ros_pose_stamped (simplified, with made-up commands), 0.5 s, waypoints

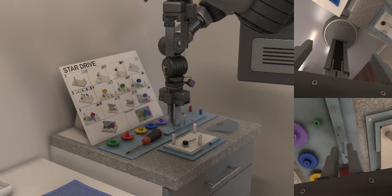R 446 -346 45, 0 0 -100, -96 29 0, 17. L 315 38 394, 0 0 -100, 0 -100 0, 110. Camera -27 1119 593, 35 -89 -29, -93 -37 0
right_pose: {position: {x: 0.4465, y: -0.3459, z: 0.0454}, orientation: {x: -0.595, y: 0.804, z: 0.001, w: 0.000}}
right_gripper: {position: 0.0167}
left_pose: {position: {x: 0.3153, y: 0.0381, z: 0.3936}, orientation: {x: -1.000, y: -0.001, z: 0.000, w: 0.000}}
left_gripper: {position: 0.1100}

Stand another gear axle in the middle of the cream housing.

right_pose: {position: {x: 0.4462, y: -0.3462, z: 0.0455}, orientation: {x: -0.595, y: 0.804, z: 0.000, w: 0.001}}
right_gripper: {position: 0.0011}
left_pose: {position: {x: 0.3148, y: 0.0385, z: 0.3937}, orientation: {x: -1.000, y: -0.001, z: 0.000, w: 0.000}}
